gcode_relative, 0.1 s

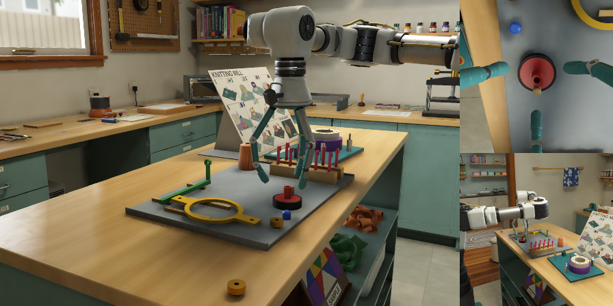R 495 -18 68, -1 0 -100, 77 -64 0, 76, tips 0 -45 200, 38 22 200, -38 22 200. Camera 278 780 311, 39 -89 -23, -92 -40 -1

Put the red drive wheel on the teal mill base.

G91 G1 X-0.3 Y-0.2 Z-0.4 A0.0 B0.0 C0.0 S76.7
